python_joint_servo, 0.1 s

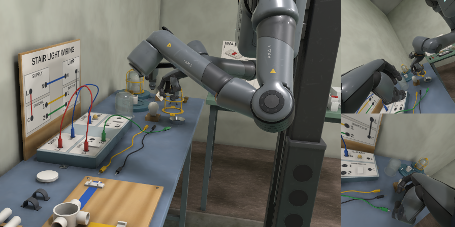R joints -23 25 -40 132 -31 -91 88, 353 -195 978, 5 9 -99, 67 -74 -3, 9, tips 17 29 107, 26 64 109, 6 44 75, -13 40 67. L joints -9 36 -10 135 89 -63 -40, 382 60 1102, -3 -57 -82, -29 79 -54, 27, tips 17 -25 124, 25 -68 125, 6 -68 125, -13 -40 67. Torso joints 832. Base. Camera 193 1232 1366, 10 -95 -30, -99 -12 6
right.servo_j([-0.406, 0.442, -0.703, 2.300, -0.534, -1.580, 1.528])
right.gripper.move(0.009)
right.move_thumb(0.017, 0.029, 0.107)
right.move_index(0.026, 0.064, 0.109)
right.move_middle(0.006, 0.044, 0.075)
right.move_ring(-0.013, 0.040, 0.067)
left.servo_j([-0.156, 0.635, -0.181, 2.355, 1.562, -1.106, -0.694])
left.gripper.move(0.027)
left.move_thumb(0.017, -0.025, 0.124)
left.move_index(0.025, -0.068, 0.125)
left.move_middle(0.006, -0.068, 0.125)
left.move_ring(-0.013, -0.040, 0.067)
torso.move(0.832)
base.move(0.000, 0.000, 0.000)

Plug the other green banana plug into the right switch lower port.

right.servo_j([-0.443, 0.441, -0.684, 2.225, -0.552, -1.519, 1.616])
right.move_thumb(0.017, 0.028, 0.107)
right.move_index(0.025, 0.065, 0.109)
right.move_middle(0.006, 0.044, 0.074)
right.move_ring(-0.013, 0.040, 0.066)
left.servo_j([-0.155, 0.635, -0.179, 2.355, 1.563, -1.106, -0.690])
left.move_index(0.026, -0.068, 0.124)
